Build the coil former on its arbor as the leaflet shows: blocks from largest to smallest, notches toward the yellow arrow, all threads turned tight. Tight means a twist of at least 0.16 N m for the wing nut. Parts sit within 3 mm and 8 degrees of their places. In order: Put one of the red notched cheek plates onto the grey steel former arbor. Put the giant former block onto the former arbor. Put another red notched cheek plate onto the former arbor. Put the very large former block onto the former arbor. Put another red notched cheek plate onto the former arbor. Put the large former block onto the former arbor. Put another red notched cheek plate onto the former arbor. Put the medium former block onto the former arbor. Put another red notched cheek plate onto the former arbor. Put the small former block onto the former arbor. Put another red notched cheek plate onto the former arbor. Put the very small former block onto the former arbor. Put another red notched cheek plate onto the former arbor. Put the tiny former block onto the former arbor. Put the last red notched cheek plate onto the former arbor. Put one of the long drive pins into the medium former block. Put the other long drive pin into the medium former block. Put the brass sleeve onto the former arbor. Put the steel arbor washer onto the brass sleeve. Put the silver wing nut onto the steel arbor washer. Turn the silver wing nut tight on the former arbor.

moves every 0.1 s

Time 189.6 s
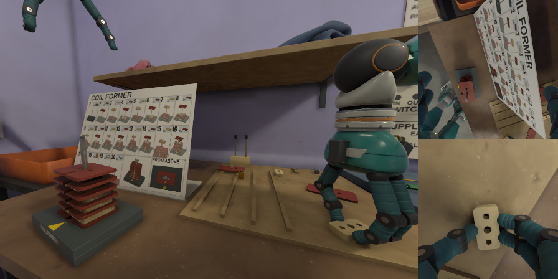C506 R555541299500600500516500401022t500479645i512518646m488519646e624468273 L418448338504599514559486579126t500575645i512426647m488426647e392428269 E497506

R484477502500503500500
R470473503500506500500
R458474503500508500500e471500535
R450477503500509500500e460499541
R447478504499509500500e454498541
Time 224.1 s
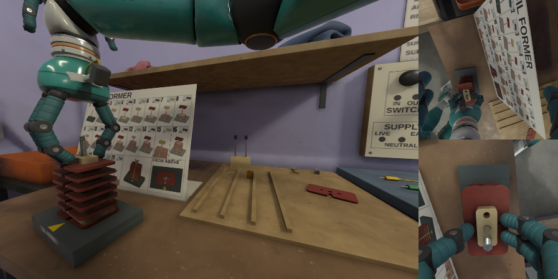C506 R444514308500600498457499410031t500474646i512523646m488523647e517463298 L418449338504599514559486579126t500575645i512426647m488426647e392428269 E497506

hold
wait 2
R500499500
R500495500
R500490500
R500487500
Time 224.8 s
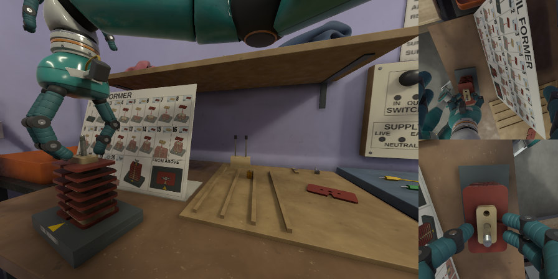C506 R444512308500600498457499410033t500474646i512524646m488525647e517462298 L418449338504599514559486579126t500575645i512426647m488426647e392428269 E497506

R500488500
R500493500
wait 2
R500500500i500501500
Rt500493502i500508502m500507502
Rt500480504i500520504m500523504
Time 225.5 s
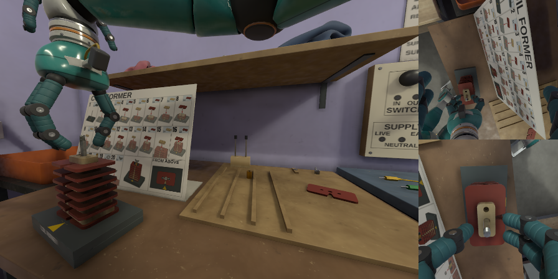C506 R444508308500600498457499410036t500473646i512526647m488526647e517460297 L418449338504599514559486579126t500575645i512426647m488426647e392428269 E497506

Rt500460502i500536502m500534502
Rt500459498i500537499m500540498
Rt500473497i500526497
Rt500487496i500517496m500516496
Rt500494498m500506498
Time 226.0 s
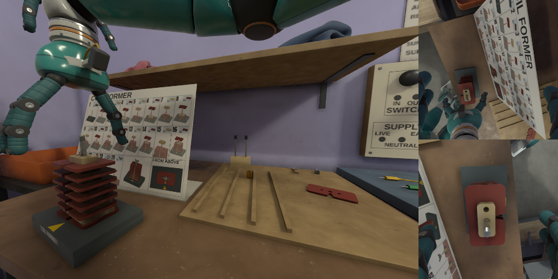C506 R444508308500600498457499410124t500428647i512567648m488570648e517460297 L418449338504599514559486579126t500575645i512426647m488426647e392428269 E497506

Ri500505499
R501499499t500504500i500496500m500497500
R508497497t500513500i500488500m500488500
R517496493i500488500
R532495490t500510499i500490499m500490499
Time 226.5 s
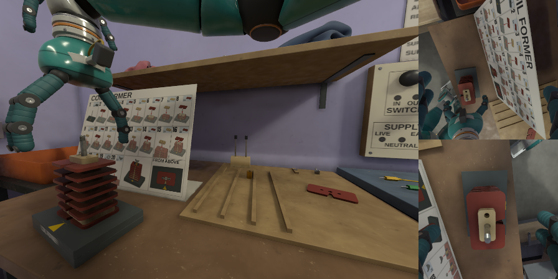C506 R447507306500600498457499410111t500436646i512563647m488563647e521459299 L418449338504599514559486579126t500575645i512426647m488426647e392428269 E497506

R545496489t500507499i500489499m500490499
R552503496500502500500t500506500i500489500m500489500
R554511504500503499500t500505500i500487500m500488500
R553517510500503499500t500506500i500487496m500488498
R552520514500504499500t500508500i500488492m500488493
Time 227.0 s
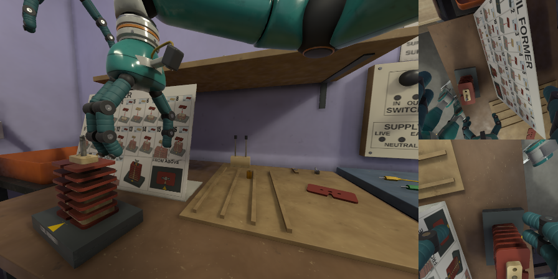C506 R471510305500600499455499411087t500444646i512548646m488549647e548462308 L418449338504599514560486579126t500575645i512426647m488426647e392428269 E497506

R551521515500504500500t500509500i500493494m500494497
R551521515500503500500t500509498i500498496m500496495
R551520514500503499500t500509494
R551520514500503499500t500504497i500499499m500499499
R551520515500503500500t500506502i500494499m500494498
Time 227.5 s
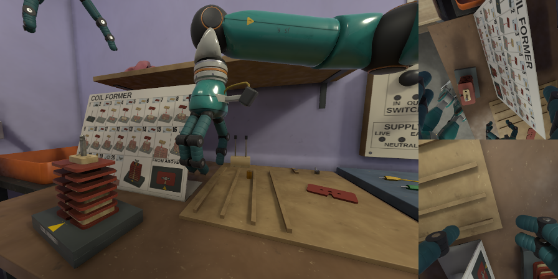C506 R502522313500600499449499414063t500458642i512538639m488538640e576469306 L418449338504599514559486579126t500575645i512426647m488426647e392428269 E497506

R551521515500504500500t500503496i500501500m500500499
R551520514500504499500t500505499i500498500m500498500
R551519514500503499500t500508497i500496499m500496499
R552517515501503500500t500499498i500501500m500501500
R552514515501503500500t500497497i500503501m500503500
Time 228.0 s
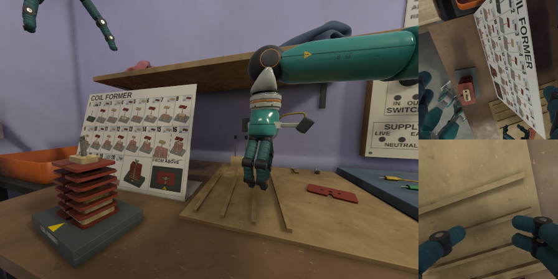C506 R530532321500600500443500418051t500466640i512534638m488534639e601474296 L418449338504599514559486579126t500575645i512426647m488426647e392428269 E497506

R553510515500503500500i500504501m500504500
R554507516500504500500e531492474
R554504516500504500500
R554502515501503500500
R553501515501503499500
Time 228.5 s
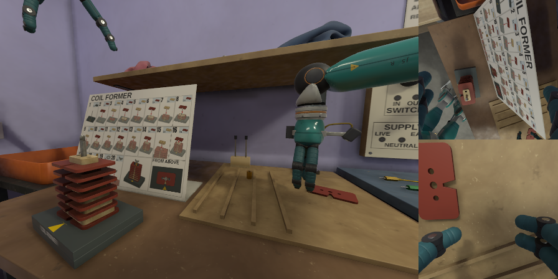C506 R559536329499600500438499421059t500461638i512537639m488538639e617471282 L418449338504599514559486579126t500575645i512426647m488426647e392428269 E497506

R549501514
R538501511500501500500
R525502507500501500500
R511501503
hold
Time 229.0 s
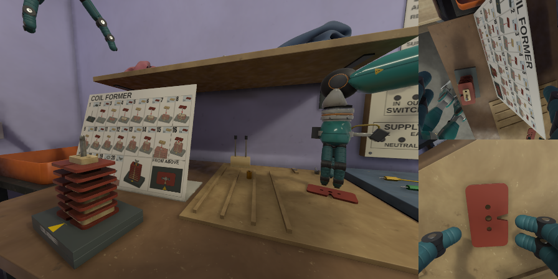C506 R577537334500600500436500423059t500461638i512537639m488538639e622469275 L418449338504599514559486579126t500575645i512426647m488426647e392428269 E497506

R500500500
hold
R500501500
R500507499
R500513499
R500515499
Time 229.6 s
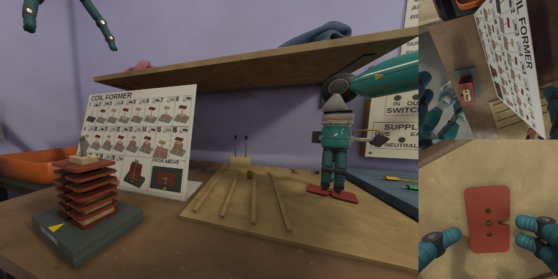C506 R577540334500600500436500423059t500461638i512537639m488538639e623470275 L418449338504599514559486579126t500575645i512426647m488426647e392428269 E497506

R500514499
R500512499
R500509500
R500505501
hold
hold
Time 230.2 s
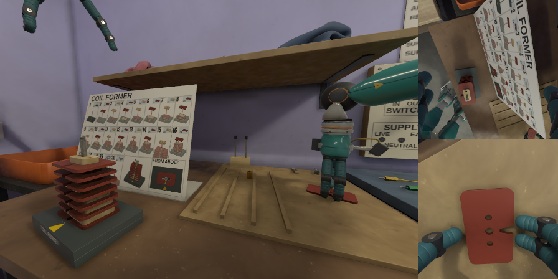C506 R577544334500600500436501423059t500462637i512538639m488538639e623472276 L418449338504599514560486579126t500575645i512426647m488426647e392428269 E497506

Rt500501498i500496494m500496494
R499504500t500505493i500495493m500495493
R499505500i500496493m500495493
R499505500t500503496i500497497m500496497
R500504500i500500501m500500501
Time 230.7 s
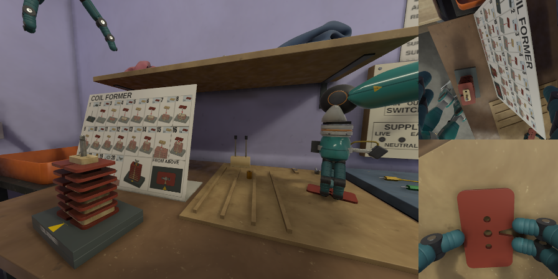C506 R577546334500600500436500423049t500466630i512532631m488532631e622473276 L418449338504599514559486579126t500575645i512426647m488426647e392428269 E497506

R500504500t500501505i500497501m500498501
R500504500t500501505i500498500
hold
R500506499t500503500i500496498m500496498
R500506499
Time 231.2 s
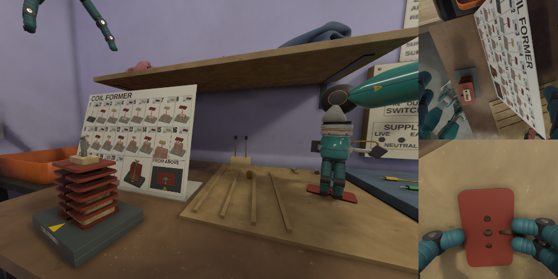C506 R577546334500600501436501423049t500466633i512531631m488532631e622473276 L418449338504599514559486579126t500575645i512426647m488426647e392428269 E497506

hold
R500504499
R500503499
hold
R500502499
R500501499
R500500499i500498500
hold
R500499499
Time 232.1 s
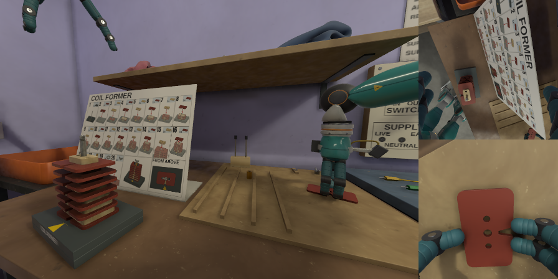C506 R577546334500600500437500423049t500466633i512531631m488531631e622473276 L418449338504599514559486579126t500575645i512426647m488426647e392428269 E497506

R500497500t500504498i500497500
R500495500
R500494500t500504498m500497500
R500493500t500505497i500496499m500496499
hold
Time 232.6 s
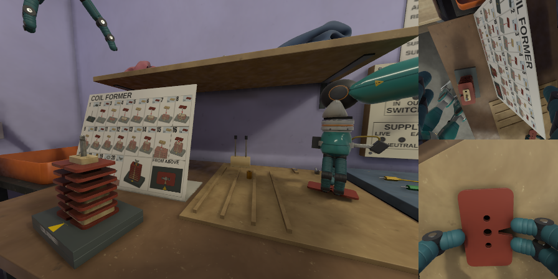C506 R577543333500600500436500423048t500466632i512531631m488531631e623472275 L418449338504599514560486579126t500575645i512426647m488426647e392428269 E497506

Rt500506498i500495499m500495499
Rt500506498
Rt500507497i500494498m500494498
R499498500t500508497
R497492500i500493498m500493498e499494501
R491487498t500509497
R475489495500499500500
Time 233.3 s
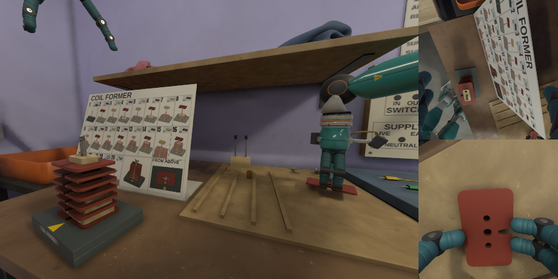C506 R575540333500600500436500423048t500466631i512531632m488531631e622470276 L418449338504599514559486579126t500575645i512426647m488426647e392428269 E497506

R458494492500498500500
R448498490500497500500
R446500489499497500500
R445500489499497500500
R446499490500497500500e470506527
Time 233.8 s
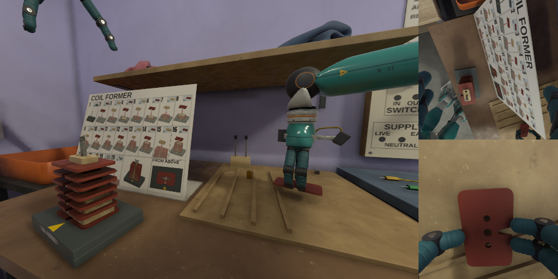C506 R549538328500600500440500420048t500466631i512531632m488531631e611474288 L418449338504599514560486579126t500575645i512426647m488426647e392428269 E497506

R446497489e467503526
R446495489500498501500
R446492490500497501500
R448489490499497500500
R448484490500497500500
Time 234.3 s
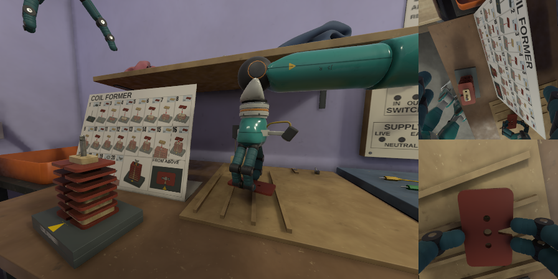C506 R522535323500600500444500417048t500466631i512531632m488531631e591476301 L418449338504599514560486579126t500575645i512426647m488426647e392428269 E497506

R449480490500497500500
R451477490500497501500
R452475490500497501500
R453472490500497500500
R454470491500497500500
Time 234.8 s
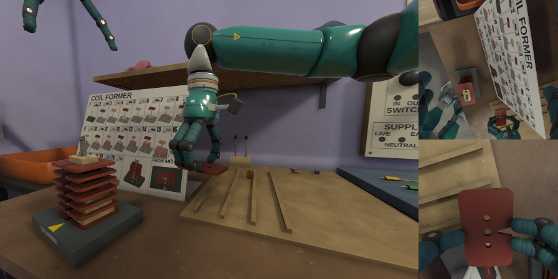C506 R493522318500600500449500414048t500466631i512531632m488531631e567471308 L418449338504599514560486579126t500575645i512426647m488426647e392428269 E497506

R455470491500497500500
R454470491500498501500
R454470491500498501500
R454471491500497500500
R455476491500497500500
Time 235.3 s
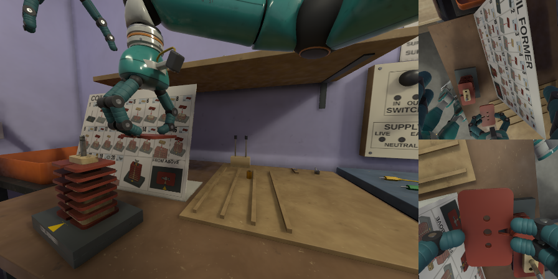C506 R468506313500600500453500412048t500466631i512531632m488531631e541461306 L418449338504599514560486579126t500575645i512426647m488426647e392428269 E497506

R454482491500497501500
R458490492
R463497492500500500500
R471501494
R479502496
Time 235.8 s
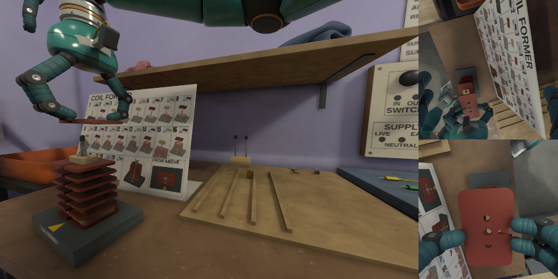C506 R447501309500600500455500411048t500466631i512531632m488531631e519457298 L418449338504599514559486579126t500575645i512426647m488426647e392428269 E497506

R489501498
hold
hold
hold
hold
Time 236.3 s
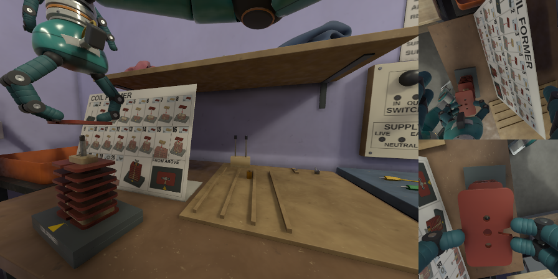C506 R444501308500600500455500411048t500466631i512531632m488531631e517456296 L418449338504599514560486579126t500575645i512426647m488426647e392428269 E497506

R500505500
R501510500
R501512500501500499500
R501511500
R500510499
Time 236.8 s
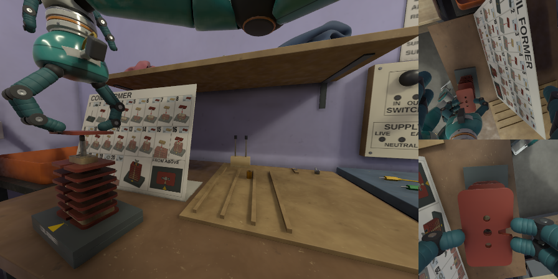C506 R444506308501600501455501411048t500466631i512531632m488531631e517459297 L418449338504599514559486579126t500575645i512426647m488426647e392428269 E497506

R500509500
R500508500
R500507500
R500505500
hold
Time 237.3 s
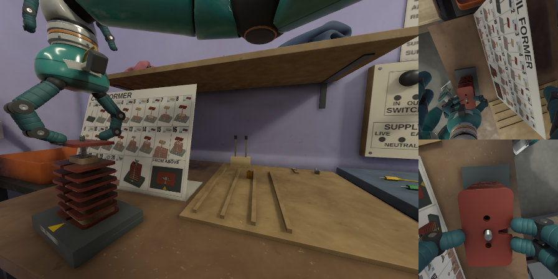C506 R444510308501600501455501411048t500466631i512531632m488531631e517461298 L418449338504599514559486579126t500575645i512426647m488426647e392428269 E497506

hold
hold
R500505499
R499511499
R500512500
R500509500t500507497i500495498m500495499
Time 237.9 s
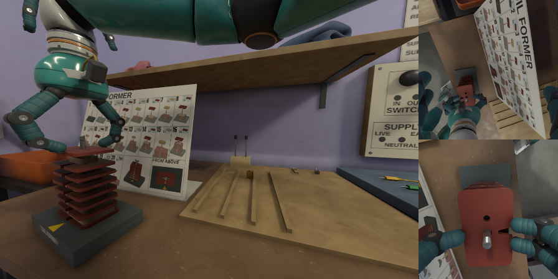C506 R444513308501600501455501411048t500466631i512531632m488531631e518463298 L418449338504599514559486579126t500575645i512426647m488426647e392428269 E497506

Rt500502499i500498500m500498500
Rt500499501i500501501m500501501
R500500500t500498502i500502503m500502503
Rt500496505i500504505m500504505
Rt500496506i500504506m500504506
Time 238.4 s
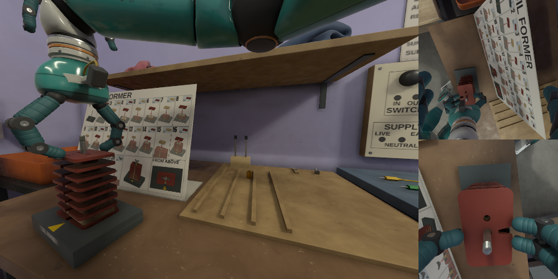C506 R444514308501600501455501411052t500464634i512533635m488534634e518464298 L418449338504599514559486579126t500575645i512426647m488426647e392428269 E497506

Rt500496506i500505506m500505506
Rt500497504m500504504
Rt500497502i500502502
Rt500499500i500501501
Rt500501499i500501500
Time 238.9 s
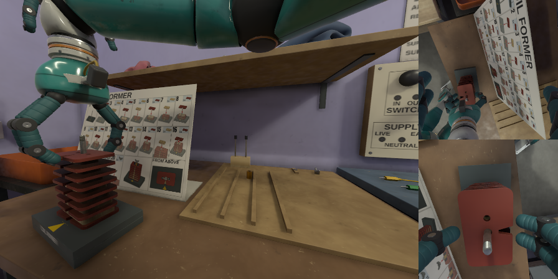C506 R444515308501600501455501411063t500459640i512539641m488539640e518464298 L418449338504599514559486579126t500575645i512426647m488426647e392428269 E497506

Rt500501499
hold
hold
R503493498t500504495i500492490m500492490
R509485496t500511490i500488490m500488490
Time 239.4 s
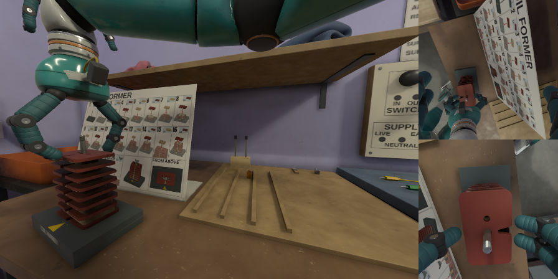C506 R445512307501600501455501411054t500463637i512534635m488534635e518463299 L418449338504599514559486579126t500575645i512426647m488426647e392428269 E497506

R523481490i500489492m500489492
R537481485501498500500t500507495i500490498m500490498
R542486491504491503500i500494499m500494499
R540491499508482506500t500503500i500495500m500495500
R536496506511475507500t500505500i500496500m500496500
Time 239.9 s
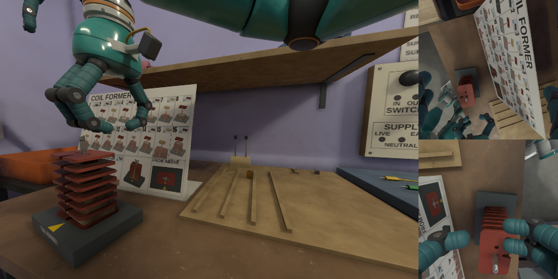C506 R464505304493599509472507404032t500473630i512522631m488522631e538459306 L418449338504599514559486579126t500575645i512426647m488426647e392428269 E497506

R534499510514472507500i500499499m500499499
R534500513516472506500t500507497i500497498m500497498
R534500513517472505500t500501500i500499500m500499500
R533500513518472504500t500502499i500496499m500496499
R533500513519473502500t500500501i500500501m500500501
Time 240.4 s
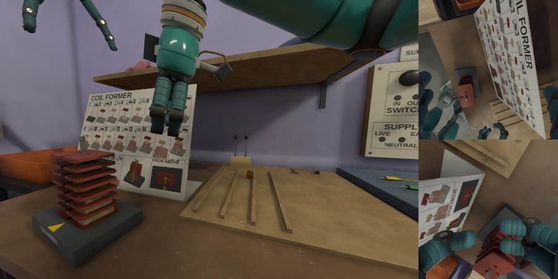C506 R481505311473591531522537410023t500478628i512519630m488519629e567462307 L418449338504599514560486579126t500575645i512426647m488426647e392428269 E497506

R533501514520474501500t500502500i500499500m500499500e554504489
R533501514522475500500t500500501i500501501m500502501e554504485
R532501515523476499500e554503480
R531501516524477498500e552505476
R530500518525478497500i500501500
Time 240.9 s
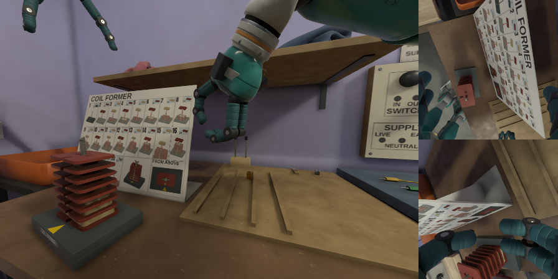C506 R498505319456575550557566451024t500479629i512519630m488520630e596465298 L418449338504599514560486579126t500575645i512426647m488426647e392428269 E497506

R530503518525479495500
R529499520527480495500
R528501521528482494500
R527501522529483493500
R526501523529485493500
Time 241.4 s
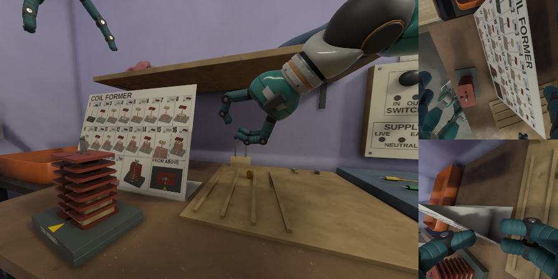C506 R513504331443551565572568511024t500479629i512520630m488520630e618468280 L418449338504599514559486579126t500575645i512426647m488426647e392428269 E497506

R526501525529487492500
R524501525529488491500
R518501520524491493500e513519482 Le500501500
R513501515518494495500e511534485
R512501513515496496500e506541487
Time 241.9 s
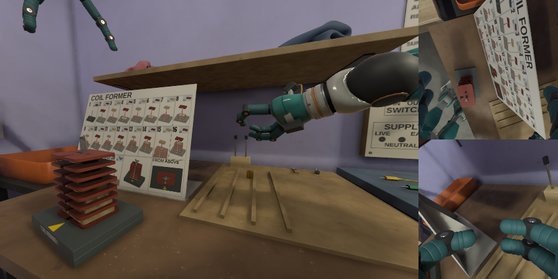C506 R523504341436529571575545549024t500479629i512520630m488520630e627476268 L418449338504599514559486579126t500575645i512426647m488426647e392428269 E497506

R512500513515497495500e506540486
R515500518521496493500e502550484
R519501525527496492500e497557483
R523502531527497492500e494547487
R523501534524497492500e493528496
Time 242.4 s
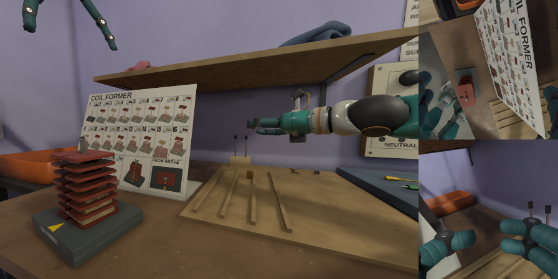C506 R532504354433507574574509567024t500479629i512520630m488520630e628500261 L418449338504599514560486579126t500575645i512426647m488426647e392428269 E497506

R520501538516494495500
R518499541506492498500
R518497544501492500500e493458531
R517497546500493501500e486463534
R514498547500493501500e478474537
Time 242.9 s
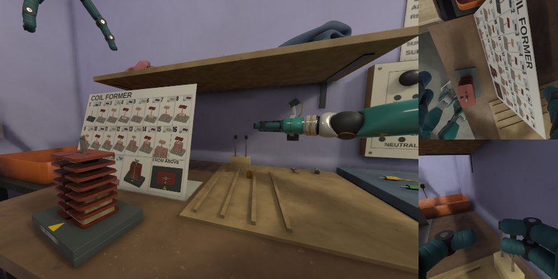C506 R542504377423502564564500577024t500479629i512520630m488520630e623489273 L418448338504599514559486579126t500575645i512426647m488426647e392428269 E497506

R502500545500493500500e470484540
R491502541500495500500e465490540
R486502530e471493529
R487502518e481496517
R492501508500501500500e491499507
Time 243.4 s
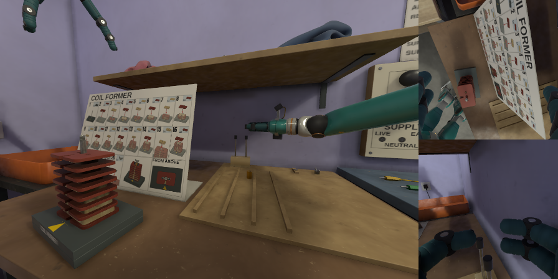C506 R537504393419502559559500581024t500479629i512520630m488520630e608483290 L418449338504599514559486579126t500575645i512426647m488426647e392428269 E497506

Re498500502
hold
hold
hold
Re499493501
R500501500e497489504
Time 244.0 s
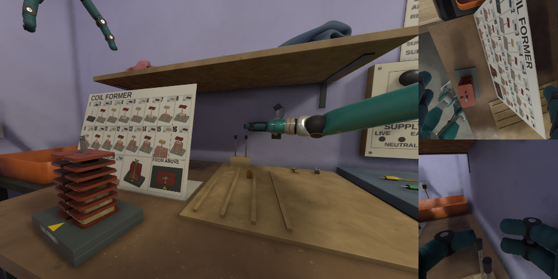C506 R537504393419502559559500581024t500479629i512520630m488520630e608482291 L418448338504599514559486579126t500575645i512426647m488426647e392428269 E497506

Re496487505
Re496486504
R500500500e495486505
Re494485505
R499500500e493486506
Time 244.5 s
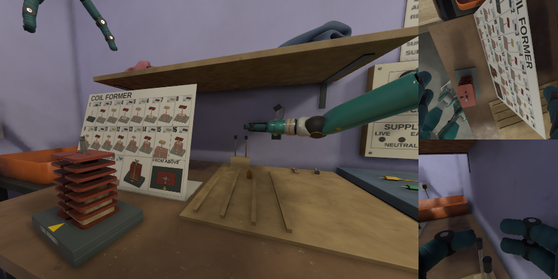C506 R537505393419502559559500581024t500479629i512520630m488520630e605474293 L418449338504599514559486579126t500575645i512426647m488426647e392428269 E497506

Re493486505
Re493488505
hold
hold
hold
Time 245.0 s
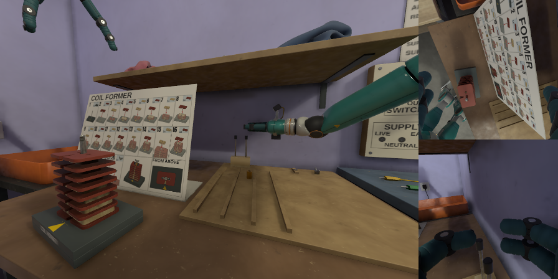C506 R537504393419502559559500581024t500479629i512520630m488520630e603470295 L418449338504599514559486579126t500575645i512426647m488426647e392428269 E497506

R501508500
R501517500
R501524500
R501527499
R501525499
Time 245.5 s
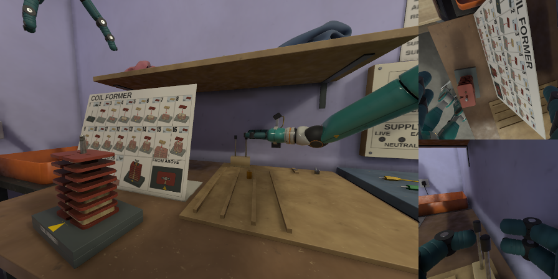C506 R538514393419502559559500581024t500479629i512520630m488520630e601476296 L418449338504599514560486579126t500575645i512426647m488426647e392428269 E497506

R501522500
R500517500
R500514500
R500507500
hold
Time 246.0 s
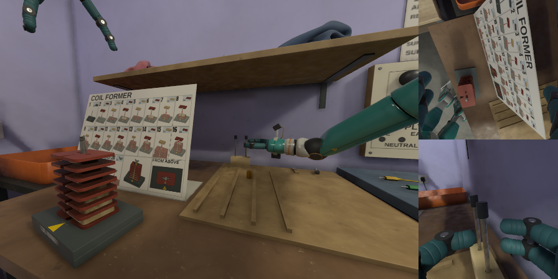C506 R538522393419502559559500581024t500479629i512520630m488520630e599482297 L418449338504599514559486579126t500575645i512426647m488426647e392428269 E497506

hold
R500500500t500505500i500496500m500496500
Ri500495500m500495500
Rt500505500i500495500
Rt500503500i500495500m500495500
Rt500502500i500495500m500495500
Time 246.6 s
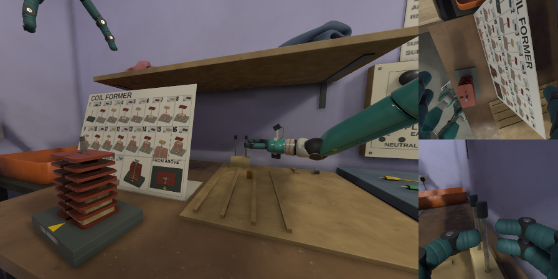C506 R538522393419502559559500581014t500484630i512515630m488515630e599482297 L418449338504599514559486579126t500575645i512426647m488426647e392428269 E497506

Rt500503500i500495500m500495500
Rt500503500i500495500m500495500
Rt500504500i500495500m500495500
Rt500504500i500495500m500495500
Rt500504500i500495500m500495500
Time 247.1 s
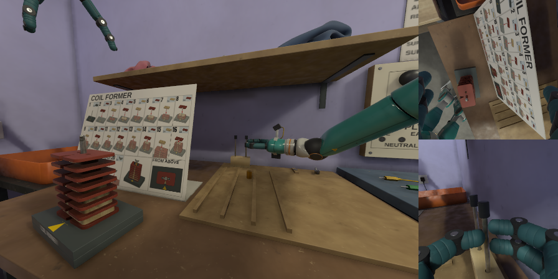C506 R538522393419502559559500581002t500489630i512507631m488508631e599482297 L418449338504599514559486579126t500575645i512426647m488426647e392428269 E497506

Rt500504500
Rt500501499i500499499m500500499
Rt500503497i500499498m500499498
hold
Rt500504497i500497499m500498499
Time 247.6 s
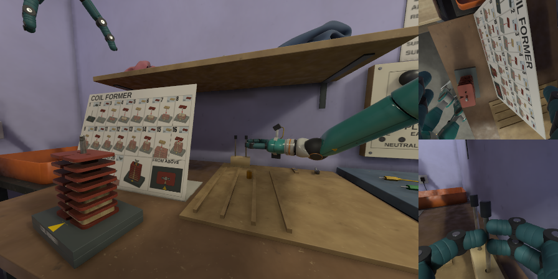C506 R538522393419502559559500581000t500490630i512506630m488505629e599482297 L418449338504599514559486579126t500575645i512426647m488426647e392428269 E497506

Rm500498500
hold
R501500501t500502499
Rt500501500i500498499m500499500
hold
